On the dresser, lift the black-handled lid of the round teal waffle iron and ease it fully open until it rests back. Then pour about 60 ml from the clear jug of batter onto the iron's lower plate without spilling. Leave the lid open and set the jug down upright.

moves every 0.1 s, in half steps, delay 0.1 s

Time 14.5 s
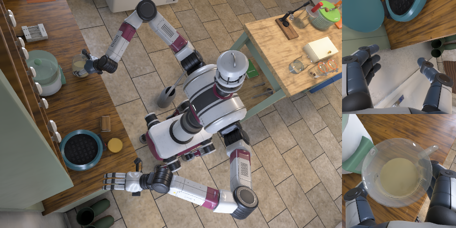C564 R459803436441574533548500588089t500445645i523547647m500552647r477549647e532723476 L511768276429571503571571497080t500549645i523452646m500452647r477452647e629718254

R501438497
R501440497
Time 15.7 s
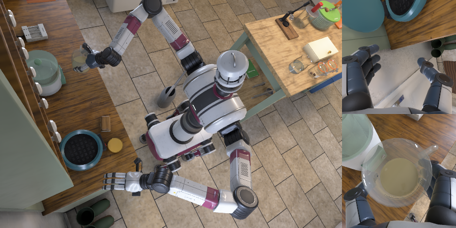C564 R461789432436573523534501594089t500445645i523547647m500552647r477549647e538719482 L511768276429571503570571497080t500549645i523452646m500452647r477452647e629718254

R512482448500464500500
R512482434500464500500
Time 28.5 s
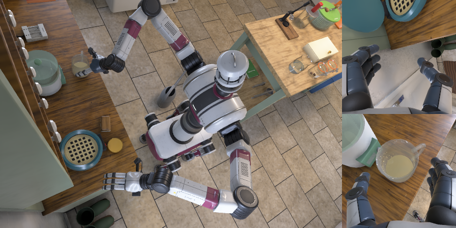C564 R469789430440573532548502587126t500427645i523572647m500572647r477572647e536716477 L511768276429571503570571497080t500549645i523452646m500452647r477452647e629717254

R541414475
R536414478
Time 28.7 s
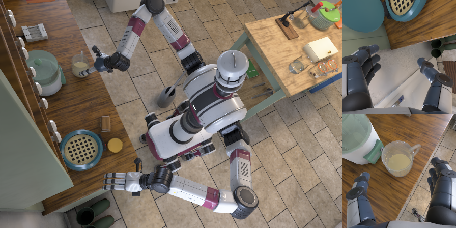C564 R474780427440573532548501588126t500427645i523572647m500572647r477572647e539712477 L511768276429571503570571497080t500549645i523452646m500452647r477452647e629717254

R530426484
R521442488
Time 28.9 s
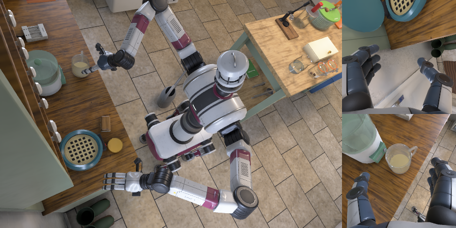C564 R477772425440573532548501588126t500426645i523572647m500572647r477572647e542708477 L512768276429571503570571497080t500549645i523452646m500452647r477452647e629717254

R511468494
hold
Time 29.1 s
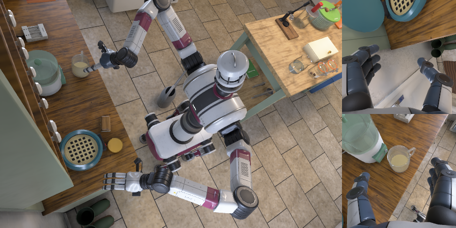C564 R478768425440573532548501588126t500426645i523572647m500572647r477572647e542707477 L512768276429570503570571497080t500549645i523452646m500452647r477452647e629717254

hold
hold
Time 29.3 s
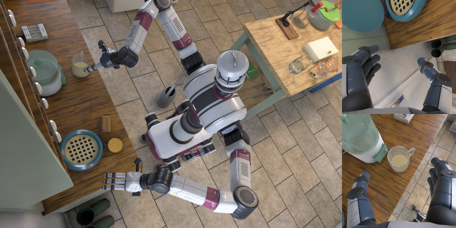C564 R478768425440573533548501587126t500426645i523572647m500572647r477572647e543707477 L511768276429571503570571497080t500549645i523452646m500452647r477452647e629717254

hold
hold
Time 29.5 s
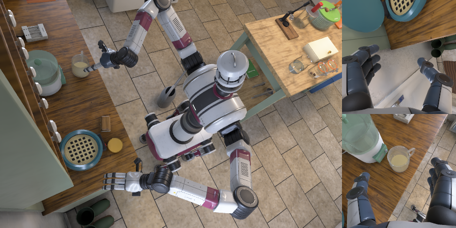C564 R479768425440573533548501587126t500426645i523572647m500572647r477572647e543707477 L512768276429571503570571497080t500549645i523452646m500452647r477452647e629717254

hold
hold
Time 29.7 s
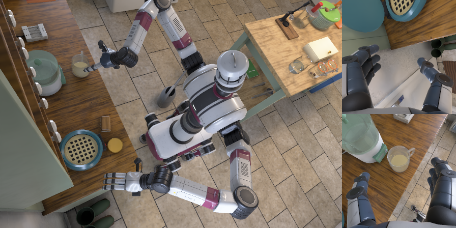C564 R478768425440573533549501587126t500426645i523572647m500572647r477572647e543707477 L511768276429571503570571497080t500549645i523452646m500452647r477452647e629717254

hold
hold
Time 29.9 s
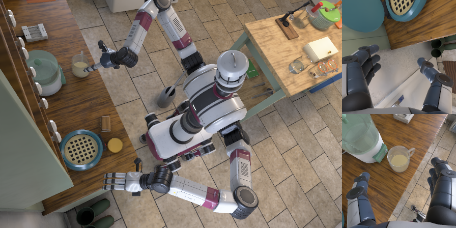C564 R478768425440573533549501587126t500426645i523572647m500572647r477572647e543707477 L512768276429571503570571497080t500549645i523452646m500452647r477452647e629717254

hold
hold
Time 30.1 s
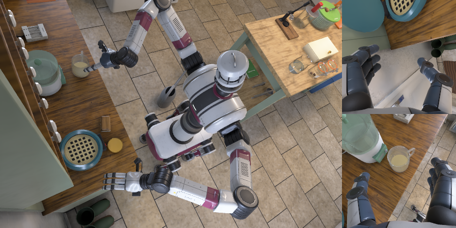C564 R478768425440573533549501587126t500426645i523572647m500572647r477572647e543707477 L512768276429571503570571497080t500549645i523452646m500452647r477452647e629717254

hold
hold
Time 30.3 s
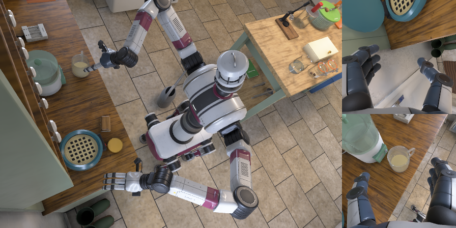C564 R478768425440573533549501587126t500426645i523572647m500572647r477572647e543707477 L512768276429571503570571497080t500549645i523452646m500452647r477452647e629717254

hold
hold
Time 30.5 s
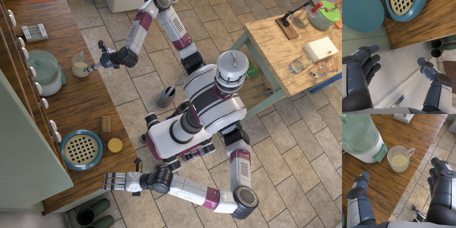C564 R478768425440573533549501587126t500426645i523572647m500572647r477572647e543707477 L512768276429571503570571497080t500549645i523452646m500452647r477452647e629717254

hold
hold
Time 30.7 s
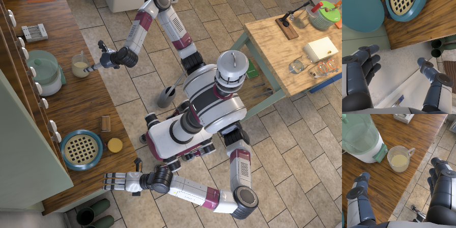C564 R478768425440573533549501587126t500426645i523572647m500572647r477572647e543707477 L512768276429571503570571497080t500549645i523452646m500452647r477452647e629717254

done
